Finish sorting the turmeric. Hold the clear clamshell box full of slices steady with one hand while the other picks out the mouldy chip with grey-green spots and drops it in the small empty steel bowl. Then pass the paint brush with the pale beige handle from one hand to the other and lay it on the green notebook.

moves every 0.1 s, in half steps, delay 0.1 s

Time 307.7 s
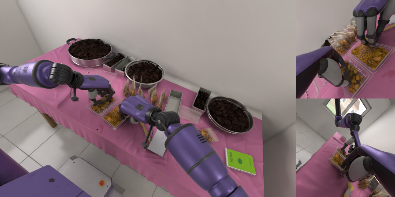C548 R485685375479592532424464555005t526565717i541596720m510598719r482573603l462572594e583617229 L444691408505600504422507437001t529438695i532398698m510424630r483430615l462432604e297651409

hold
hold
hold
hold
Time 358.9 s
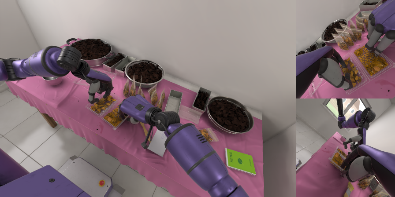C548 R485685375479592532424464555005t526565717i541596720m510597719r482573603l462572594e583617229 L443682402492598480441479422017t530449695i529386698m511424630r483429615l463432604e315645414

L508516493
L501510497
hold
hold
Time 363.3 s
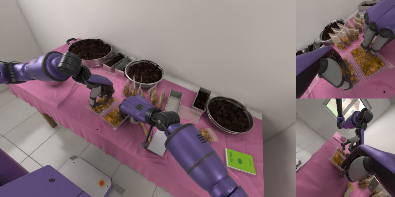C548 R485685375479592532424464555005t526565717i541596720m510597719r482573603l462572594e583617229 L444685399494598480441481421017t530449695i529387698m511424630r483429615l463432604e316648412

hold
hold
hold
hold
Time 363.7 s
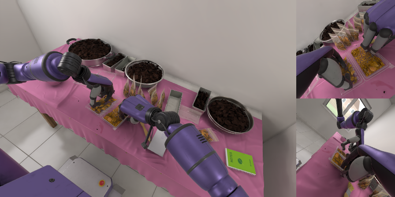C548 R485685375479592532424464555005t526565717i541596720m510597719r482573603l462572594e583617229 L444685399494598480441481421017t530449695i529387698m511424630r483429615l463432604e316648412

hold
hold
hold
hold
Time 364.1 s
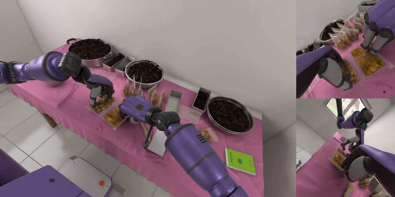C548 R485685375479592532424464555005t526565717i541596720m510597719r482573603l462572594e583617229 L444685399494598480441481421017t530449695i529387698m511424630r483429615l463432604e316648412

hold
hold
hold
hold
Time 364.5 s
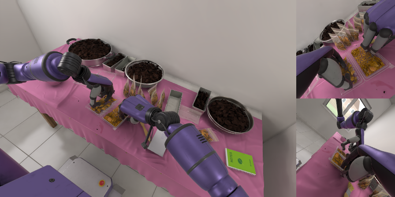C548 R485685375479592532424464555005t526565717i541596720m510597719r482573603l462572594e583617229 L444685399494598480441481421017t530449695i529387698m511424630r483429615l463432604e316648412

hold
hold
hold
hold
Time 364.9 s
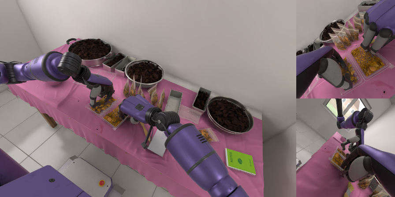C548 R485685375479592532424464555005t526565717i541596720m510597719r482573603l462572594e583617229 L444685399494598480441481421017t530449695i529387698m511424630r483429615l463432604e316648412

hold
hold
hold
hold
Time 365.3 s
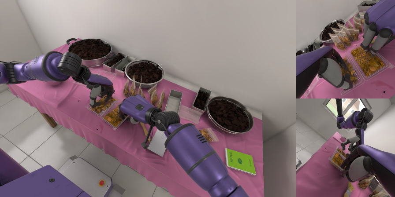C548 R485685375479592532424464555005t526565717i541596720m510597719r482573603l462572594e583617229 L444685399494598480441481421017t530449695i529387698m511424630r483429615l463432604e316648412

hold
hold
hold
hold
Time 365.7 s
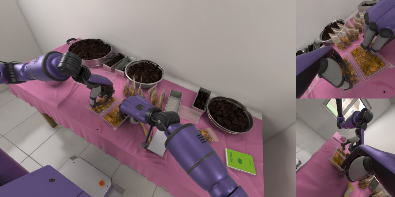C548 R485685375479592532424464555005t526565717i541596720m510597719r482573603l462572594e583617229 L444685399494598480441481421017t530449695i529387698m511424630r483429615l463432604e316648412

hold
hold
hold
hold
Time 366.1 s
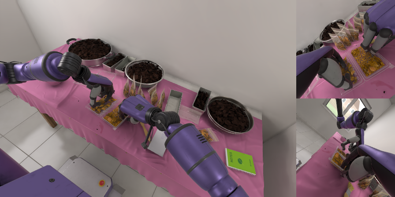C548 R485685375479592532424464555005t526565717i541596720m510597719r482573603l462572594e583617229 L444685399494598480441481421017t530449695i529387698m511424630r483429615l463432604e316648412

hold
hold
hold
hold
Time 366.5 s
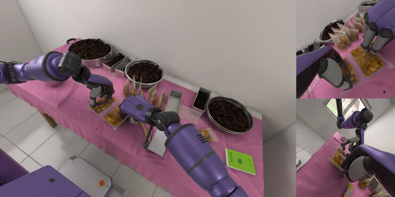C548 R485685375479592532424464555005t526565717i541596720m510597719r482573603l462572594e583617229 L444685399494598480441481421017t530449695i529387698m511424630r483429615l463432604e316648412

hold
hold
hold
hold
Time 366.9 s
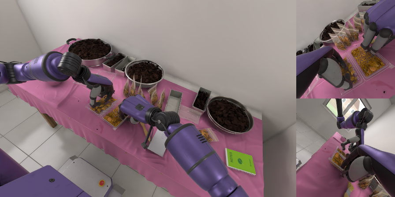C548 R485685375479592532424464555005t526565717i541596720m510597719r482573603l462572594e583617229 L444685399494598480441481421017t530449695i529387698m511424630r483429615l463432604e316648412

hold
hold
hold
hold
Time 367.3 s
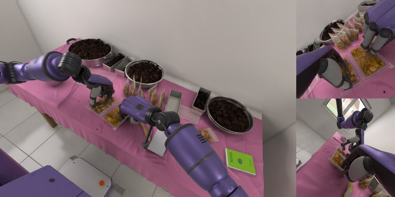C548 R485685375479592532424464555005t526565717i541596720m510597719r482573603l462572594e583617229 L444685399494598480441481421017t530449695i529387698m511424630r483429615l463432604e316648412

hold
hold
hold
hold
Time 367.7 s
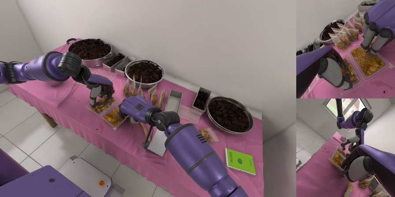C548 R485685375479592532424464555005t526565717i541596720m510597719r482573603l462572594e583617229 L444685399494598480441481421017t530449695i529387698m511424630r483429615l463432604e316648412

hold
hold
hold
hold
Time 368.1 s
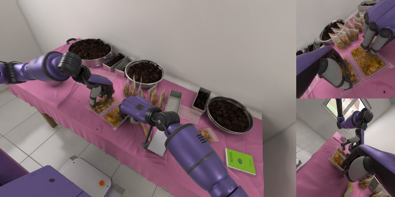C548 R485685375479592532424464555005t526565717i541596720m510597719r482573603l462572594e583617229 L444685399494598480441481421017t530449695i529387698m511424630r483429615l463432604e316648412

hold
hold
hold
hold
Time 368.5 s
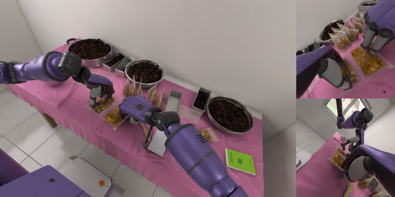C548 R485685375479592532424464555005t526565717i541596720m510597719r482573603l462572594e583617229 L444685399494598480441481421017t530449695i529387698m511424630r483429615l463432604e316648412

hold
hold
hold
hold
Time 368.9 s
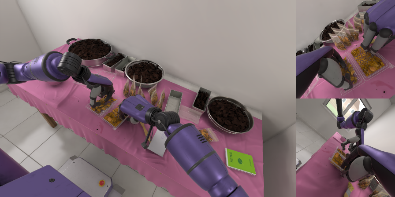C548 R485685375479592532424464555005t526565717i541596720m510597719r482573603l462572594e583617229 L444685399494598480441481421017t530449695i529387698m511424630r483429615l463432604e316648412

hold
L499506496
L499514496
L496518495
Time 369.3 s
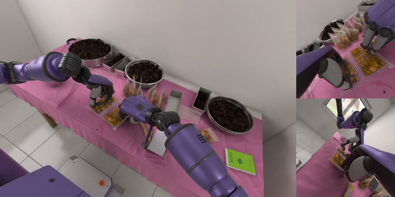C548 R485685375479592532424464555005t526565717i541596720m510597719r482573603l462572594e583617229 L444686399494598480441481421017t530449695i529387698m511424630r483429615l463432604e316649411

L496516495e493500498
L498514494
L499508496
L499504496
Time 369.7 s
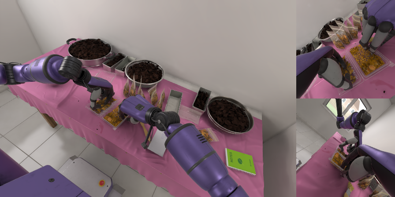C548 R485685375479592532424464555005t526565717i541596720m510597719r482573603l462572594e583617229 L444690398494598480441480422017t530449695i529387698m511424630r483429615l463432604e315649411

L498500494
L499500492
L499500492
L499498492
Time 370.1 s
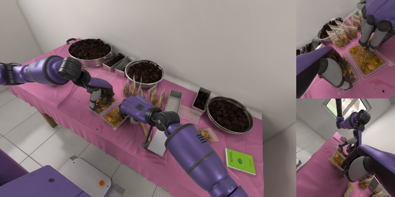C548 R485685375479592532424464555005t526565717i541596720m510597719r482573603l462572594e583617229 L444690397494598480441481421017t530449695i529387698m511424630r483429615l463432604e314650410

L499498492
L502498493
L500498494
L499496496
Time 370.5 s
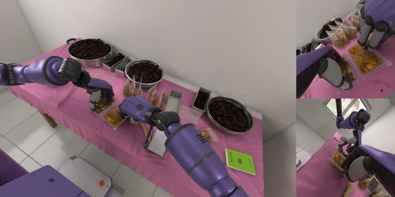C548 R485685375479592532424464555005t526565717i541596720m510597719r482573603l462572594e583617229 L444690396494598480441481421017t530449695i529387698m511424630r483429615l463432604e315650410

L498494501
L499486503
L499480503
L499476503
